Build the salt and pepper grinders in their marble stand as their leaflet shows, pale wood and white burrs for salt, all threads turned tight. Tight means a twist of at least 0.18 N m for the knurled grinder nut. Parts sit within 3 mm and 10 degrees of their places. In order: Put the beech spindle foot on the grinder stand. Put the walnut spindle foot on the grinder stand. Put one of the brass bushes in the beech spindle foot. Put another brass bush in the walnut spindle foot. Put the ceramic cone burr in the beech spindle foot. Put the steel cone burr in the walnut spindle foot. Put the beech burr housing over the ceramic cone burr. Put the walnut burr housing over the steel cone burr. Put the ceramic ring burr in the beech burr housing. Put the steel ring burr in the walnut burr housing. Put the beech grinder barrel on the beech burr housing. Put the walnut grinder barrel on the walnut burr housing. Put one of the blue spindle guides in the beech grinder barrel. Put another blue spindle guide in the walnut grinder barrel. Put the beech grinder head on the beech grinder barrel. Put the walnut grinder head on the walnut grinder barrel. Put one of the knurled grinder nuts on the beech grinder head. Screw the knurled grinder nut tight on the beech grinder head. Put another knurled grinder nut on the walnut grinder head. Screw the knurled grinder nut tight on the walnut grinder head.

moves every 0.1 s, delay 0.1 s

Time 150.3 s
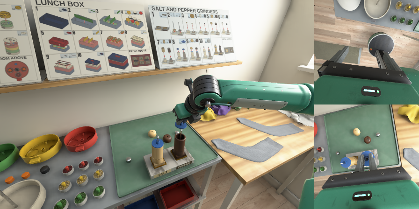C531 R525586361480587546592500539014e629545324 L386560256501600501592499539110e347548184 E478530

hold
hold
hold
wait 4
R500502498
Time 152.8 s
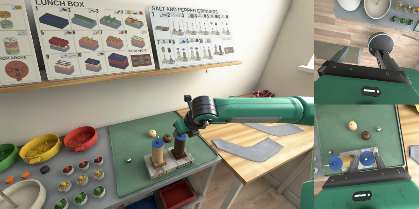C531 R526602360481587546592500539056e629551325 L386561256500600501592499539110e347548183 E478530

hold
hold
hold
R500490500e499493500
R498483502
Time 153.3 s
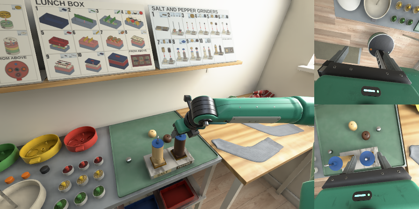C531 R525602360481587546592500539066e629551325 L386560256500600501592499539110e347548183 E478530

R491484510
R483494520500499500500
R473507532500497500500
R467518539500495500500e467496527
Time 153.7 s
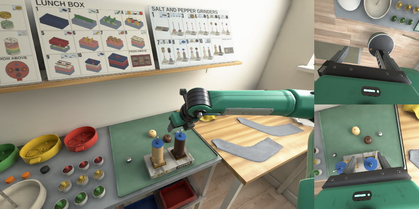C531 R520597367480587545592500540066e625547328 L386561256500600501592499539110e347548184 E478530

R464524542500494500500e464499528
R463526544501493500500e461503528
R463528543501492500500e462508526
R465529541501492501500e462510523
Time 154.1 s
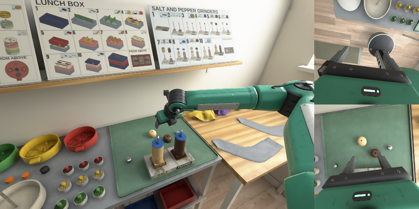C531 R505608384477587543588500548066e610547339 L386561256500600501592499539110e347548183 E478530

R469533537501494501500
R475536530501496501500
R484533518
R492527509
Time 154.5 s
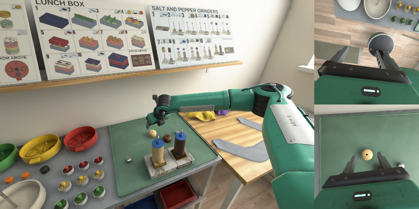C531 R492622398473587541584500554066e596552347 L387561256500600501592499539110e347548183 E478530

R498517503
R501510501
R501504500
hold
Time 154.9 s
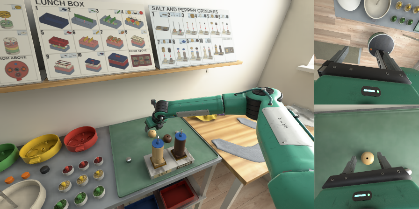C531 R491629400473587542584500554066e592556349 L387560256500600501592499539110e347548183 E478530

hold
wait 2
R500506499
R500513499
R500518499e493507503
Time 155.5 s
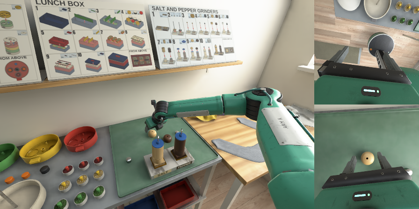C531 R491630400473587542584500554066e592557349 L387561256501600501592499539110e347548183 E478530

R501517499e495505502
R501514499
R501510499
hold
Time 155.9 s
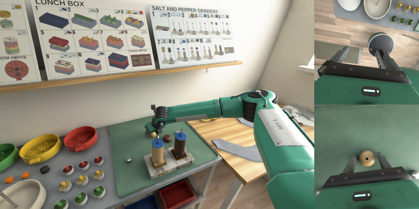C531 R490637399473587542584500554066e590559350 L387560256501600501592499539110e347548183 E478530

R501501499
hold
hold
R501499499500500500460
R501499499500500500460
